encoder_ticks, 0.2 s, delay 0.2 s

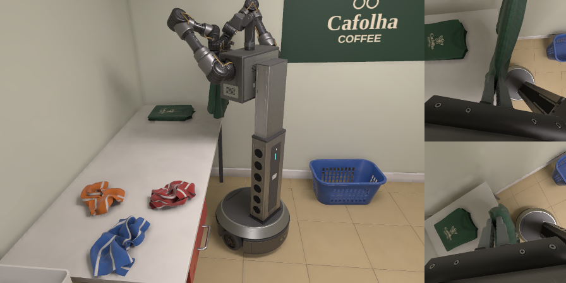R joints 143 14 -115 133 -70 23 87, 417 -189 1226, 25 -26 -93, -91 -39 -14, 7. L joints 135 9 -91 139 -58 10 -20, 334 6 1226, 25 -26 -93, -91 -38 -14, 7. Torso joints 826. Base. Camera -1067 1417 1723, 64 -62 -46, -71 -70 -4
3673,2211,742,3560,1251,2315,3039,7,3579,2154,1011,3632,1386,2166,1821,7,826,0,0,2048

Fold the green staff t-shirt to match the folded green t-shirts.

3669,2206,740,3552,1250,2315,3036,7,3577,2160,1009,3635,1386,2164,1817,7,826,4,0,2028
